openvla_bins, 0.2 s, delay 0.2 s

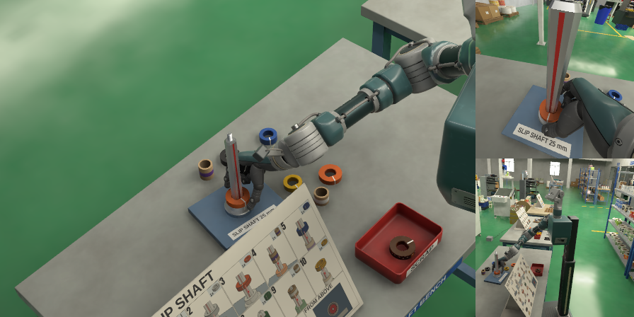R 3 77 1755, -32 83 45, -60 -55 59, 46, tips 15 5 124, 15 88 126, 7 44 72, -10 41 61, -22 39 56. Base. Camera 1396, -8 -68 -73

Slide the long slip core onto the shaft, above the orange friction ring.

128 115 135 127 122 121 105 128 125 128 128 130 128 128 128 128 128 128 128 128 128 128 128 128 128
